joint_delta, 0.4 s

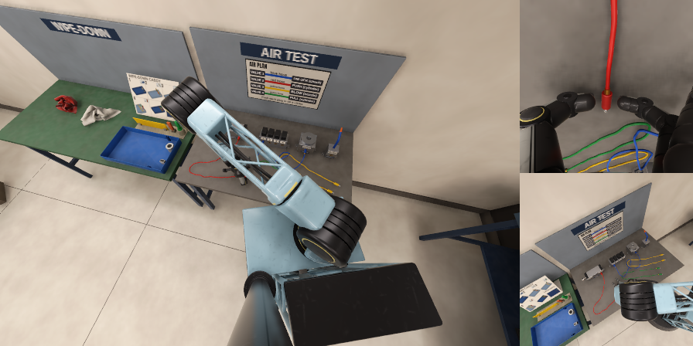R joints -45 70 -14 109 14 7 29, 534 223 13, 5 -22 -97, 100 -6 7, 30, tips 0 -28 158, 30 125 157, 0 26 160, -30 125 157. Torso joints 812. Camera 3 196 1093, 45 -6 -89, -13 -99 0

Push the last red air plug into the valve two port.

R502509502493501496500501t500499499i500499501m500500500r500499500
